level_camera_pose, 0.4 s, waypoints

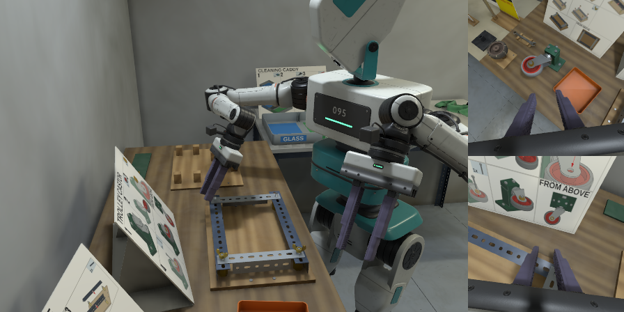R -94 620 1110, -44 88 -17, -37 0 93, 32. L 213 458 611, -32 87 -38, -77 0 64, 43. Base. Camera 728, -1 41 91, 100 2 0
R477655527456588483463500593032 L553614403468587462423500564043 B500500500

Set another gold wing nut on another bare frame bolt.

R457658559453588499496499600032 L553614403468587461423500564043
